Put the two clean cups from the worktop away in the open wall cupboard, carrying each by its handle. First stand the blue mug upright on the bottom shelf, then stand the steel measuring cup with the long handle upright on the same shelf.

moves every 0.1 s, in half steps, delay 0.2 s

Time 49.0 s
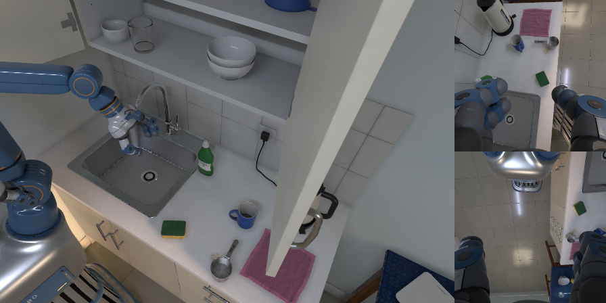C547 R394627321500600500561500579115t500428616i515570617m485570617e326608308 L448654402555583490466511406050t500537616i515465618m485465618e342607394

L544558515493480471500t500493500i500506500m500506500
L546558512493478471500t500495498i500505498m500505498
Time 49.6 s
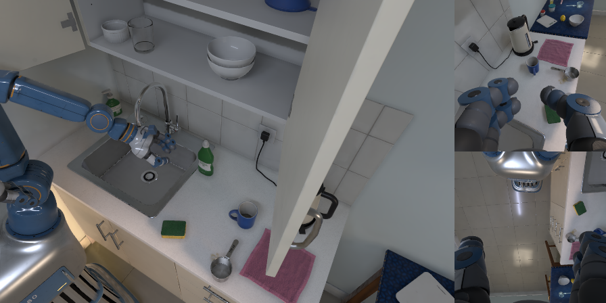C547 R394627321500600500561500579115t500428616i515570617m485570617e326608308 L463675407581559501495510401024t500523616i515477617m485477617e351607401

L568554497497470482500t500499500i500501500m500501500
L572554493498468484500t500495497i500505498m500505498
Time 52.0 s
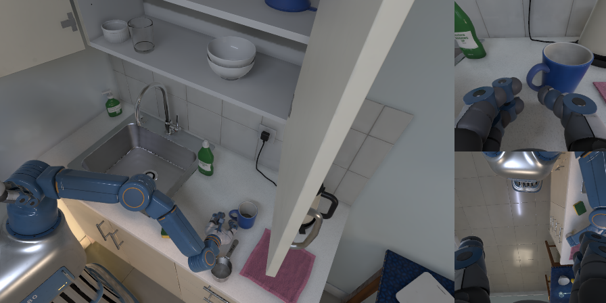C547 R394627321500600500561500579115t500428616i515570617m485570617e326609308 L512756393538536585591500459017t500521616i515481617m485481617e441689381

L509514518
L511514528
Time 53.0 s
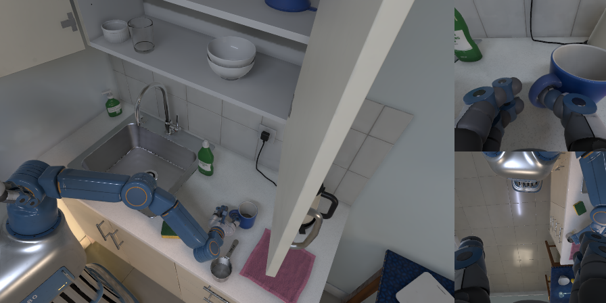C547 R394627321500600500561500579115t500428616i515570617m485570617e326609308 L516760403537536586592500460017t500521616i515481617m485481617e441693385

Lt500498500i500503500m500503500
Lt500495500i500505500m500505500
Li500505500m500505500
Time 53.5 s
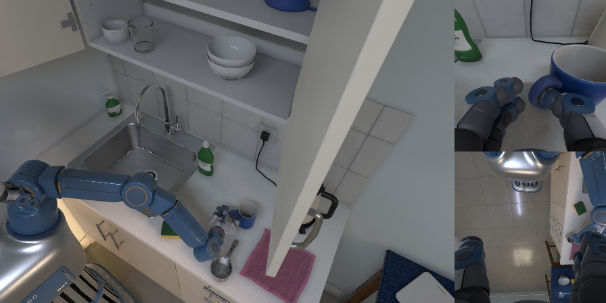C547 R394627321500600500561500579115t500428616i515570617m485570617e326609308 L516760403537536586592500460013t500519616i515483618m485483618e441693385

Li500507502m500507502
Li500508500m500508500
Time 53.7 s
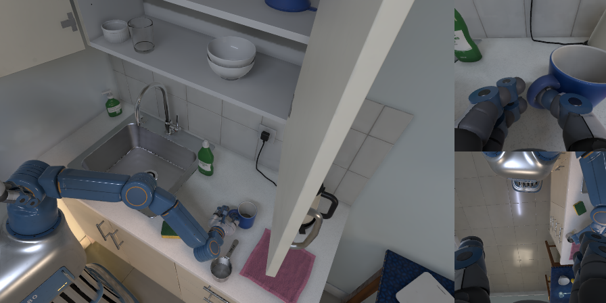C547 R394627321500600500561500579115t500428616i515570617m485570617e326609308 L516760403537536586592500460010t500519616i515486619m485486619e441693385

Lt500498500i500506498m500506498
Lt500492496i500507495m500508495
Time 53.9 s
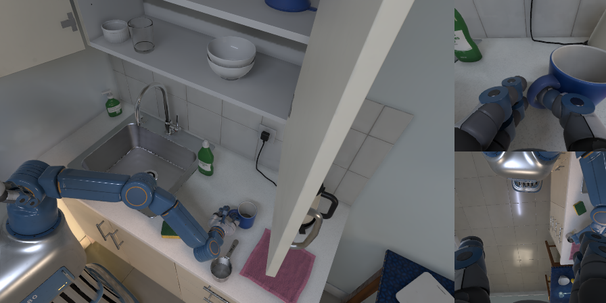C547 R394627321500600500561500579115t500428616i515570617m485570617e326609308 L516760403537536586592500460009t500520616i515488621m485487621e441693385

Lt500488493i500509494m500510493
Lt500493496i500504497m500506496
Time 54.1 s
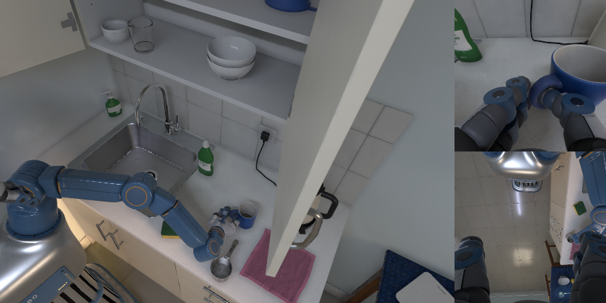C547 R394627321500600500561500579115t500428616i515570617m485570617e326609308 L516760403537536586592500460006t500519616i515492620m485490620e441693385

Lt500493497i500504498m500507496
Lt500493496i500505497m501509495
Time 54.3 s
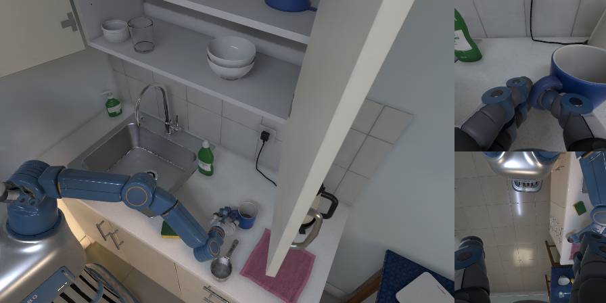C547 R394627321500600500561500579115t500428616i515570617m485570617e326609308 L516760403537536586592500460002t500517615i515494618m484491619e441693385

Lt500491496i500507496m501511494
Lt500490494i499509494m501513492
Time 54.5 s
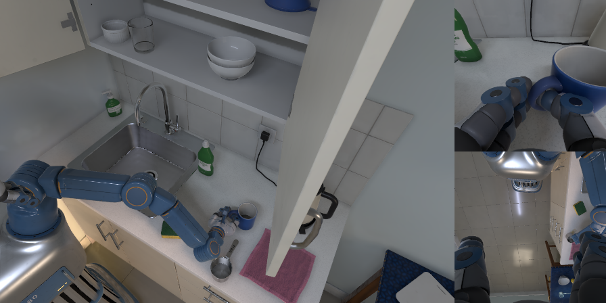C547 R394627321500600500561500579115t500428616i515570617m485570617e326609308 L516760403537536586592500460002t500516615i515493618m485490620e441693385

Lt500489493i499510494m500514491
Lt500489493m500515491
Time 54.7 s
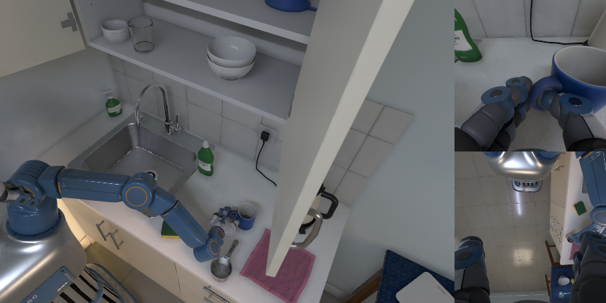C547 R394627321500600500561500579115t500428616i515570617m485570617e326609308 L516760403537536586592500460001t500516614i516493618m485490620e441693385

Li499510494
Lm501515491
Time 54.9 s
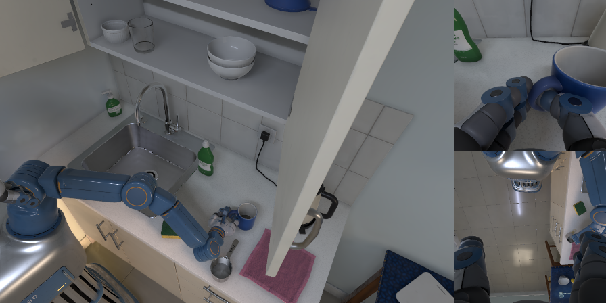C547 R394627321500600500561500579115t500428616i515570617m485570617e326609308 L516760403537536586592500460001t500516614i516494618m484491619e441693385

hold
hold
L496482501
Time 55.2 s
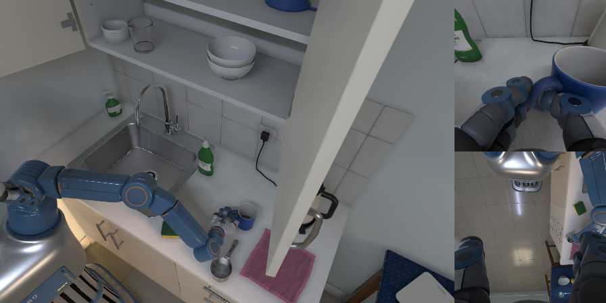C547 R394627321500600500561500579115t500428616i515570617m485570617e326609308 L516760403537536586592500460001t500516614i516494618m484491619e441693385

L492464501
L486444503e498444527
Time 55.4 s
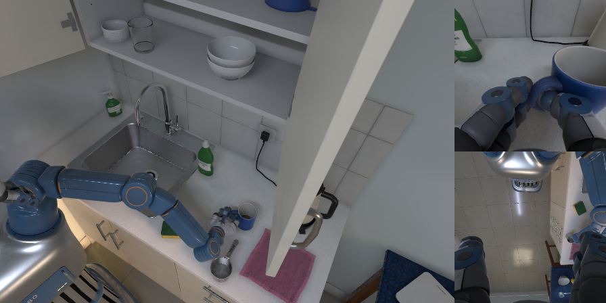C547 R394627321500600500561500579115t500428616i515570617m485570617e326609308 L516760403537536586592500460001t500516614i516494618m485491619e441693385

L478432504
L469418508
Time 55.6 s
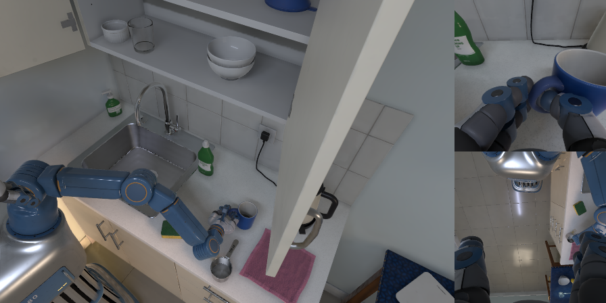C547 R394627321500600500561500579115t500428616i515570617m485570617e326609308 L514753403537536586592501460000t500516614i516495618m484491619e441686388

L461408511
L455404511
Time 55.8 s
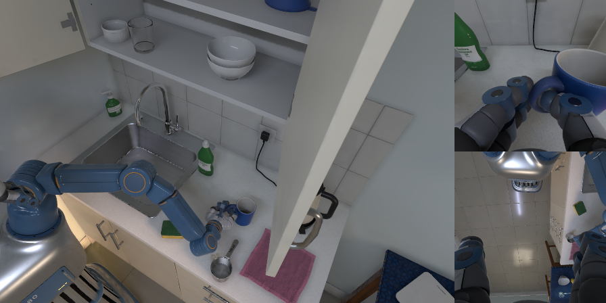C547 R394627321500600500561500579115t500428616i515570617m485570617e326608308 L512747404537536585592500460000t500516614i516495618m484491619e441682389

L453404512
L451406513i497509495m502515491
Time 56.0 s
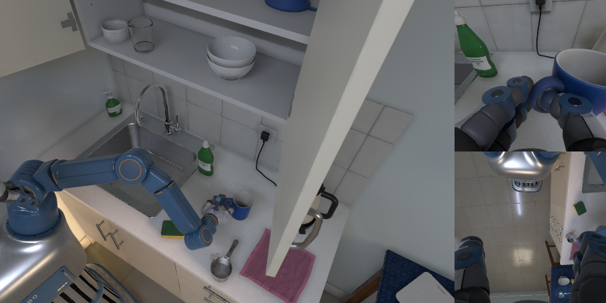C547 R394627321500600500561500579115t500428616i515570617m485570617e326608308 L507735405538536585591500460000t500516614i516495618m484491619e437666395

L451406513
L449406511
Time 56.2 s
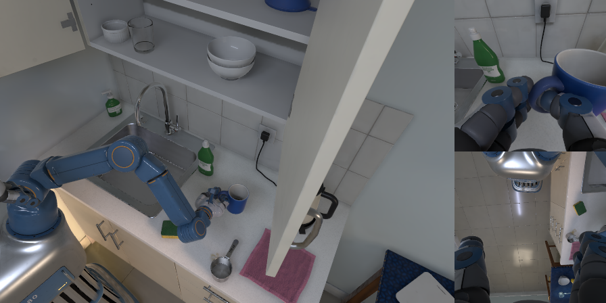C547 R394627321500600500561500579115t500428616i515570617m485570617e326608308 L503727406538536585591500460000t500516614i516495618m484491619e436661396

L449406511e448422527
L449406513
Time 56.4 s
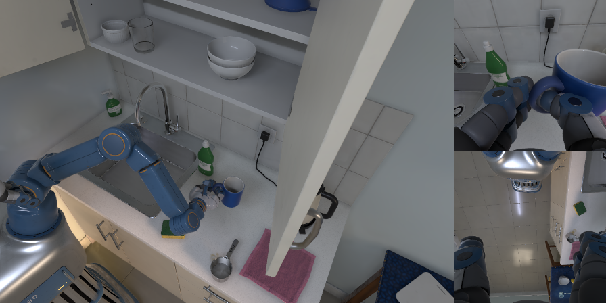C547 R394627321500600500561500579115t500428616i515570617m485570617e326608308 L496715408538536585591500460000t500516614i516495618m484492619e428647400

L448406514
L449406513
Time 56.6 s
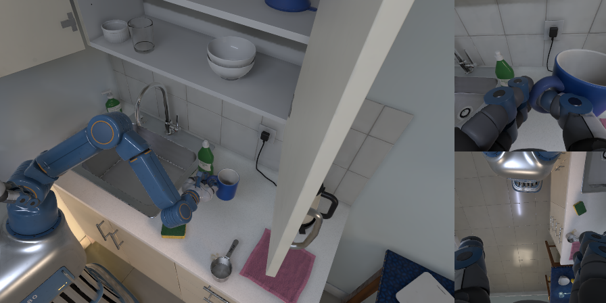C547 R394627321500600500561500579115t500428616i515570617m485570617e326608308 L492707409538536585591500460000t500516614i516495618m484492619e426643402

L451406511
L451406511
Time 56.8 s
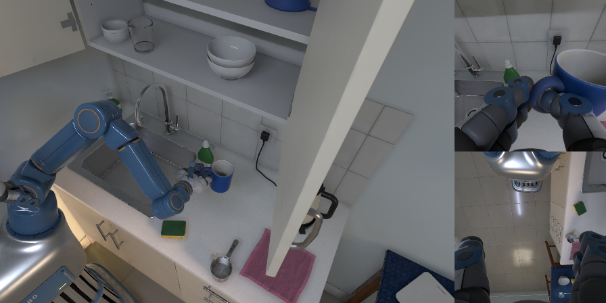C547 R394627321500600500561500579115t500428616i515570617m485570617e326608308 L486697410538536585591500460000t500516614i516495618m484492619e419635404

L451406511i496508494m503514491
L451406511
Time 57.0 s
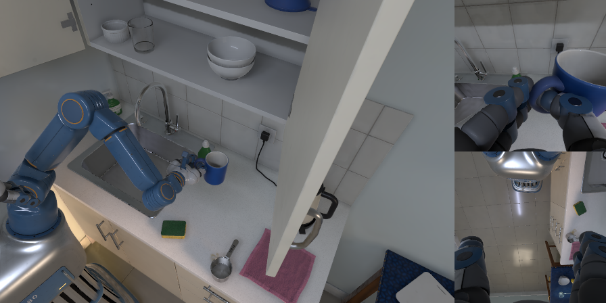C547 R394627321500600500561500579115t500428616i515570617m485570617e326608308 L480685412537536585592500460000t500516614i516495618m484492619e407624405

L450406509
L450406509
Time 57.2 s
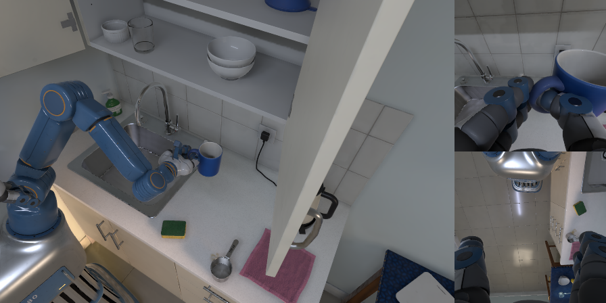C547 R394627321500600500561500579115t500428616i515570617m485570617e326608308 L476677413537536585592500460000t500516614i516495618m484492619e402621405

L450406509
L450406509
